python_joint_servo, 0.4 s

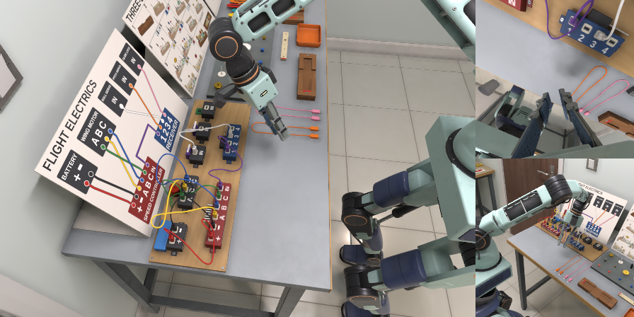R joints 41 57 49 87 -37 84 -23, 454 -88 99, -47 3 -88, 57 -75 -33, 24. Torso joints 357. Base. Camera 478 473 764, 8 -57 -82, -99 -13 -1
arm.servo_j([0.712, 1.000, 0.858, 1.513, -0.637, 1.473, -0.403])
arm.gripper.move(0.024)
torso.move(0.357)
base.move(0.000, 0.000, 0.000)

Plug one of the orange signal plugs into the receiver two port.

arm.servo_j([0.652, 1.055, 0.745, 1.433, -0.637, 1.619, -0.224])
